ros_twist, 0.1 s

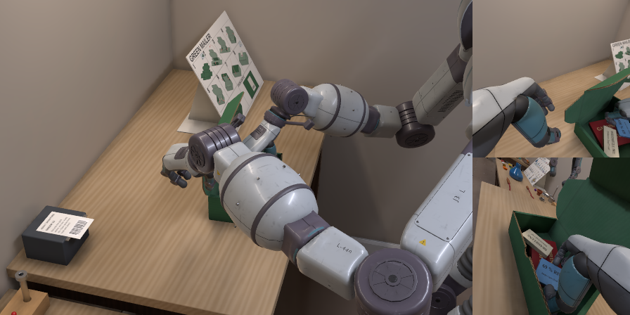R 635 -56 26, 0 0 -100, 71 71 0, 31, tips 24 23 136, 24 93 137, 9 56 79. L 715 216 192, -9 -44 -89, -98 20 0, 42, tips 22 -27 153, 30 -89 155, 6 -89 155. Base. Camera 326 1342 1028, 21 -81 -54, -97 -26 1

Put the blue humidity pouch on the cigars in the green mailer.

right_twist: {linear: {x: 0.000, y: 0.000, z: 0.010}, angular: {x: 0.00, y: 0.00, z: 0.00}}
right_gripper: {position: 0.016}
right_thumb: {thumb_x: 0.000, thumb_y: -0.010, thumb_z: 0.005}
right_index: {index_x: 0.000, index_y: 0.000, index_z: 0.000}
right_middle: {middle_x: 0.000, middle_y: 0.000, middle_z: 0.000}
left_twist: {linear: {x: 0.000, y: 0.000, z: 0.000}, angular: {x: 0.00, y: 0.00, z: 0.00}}
left_gripper: {position: 0.042}
left_thumb: {thumb_x: 0.000, thumb_y: 0.000, thumb_z: 0.000}
left_index: {index_x: 0.000, index_y: 0.000, index_z: 0.000}
left_middle: {middle_x: 0.000, middle_y: 0.000, middle_z: 0.000}
cmd_vel: {linear: {x: 0.000, y: 0.000}, angular: {z: 0.00}}
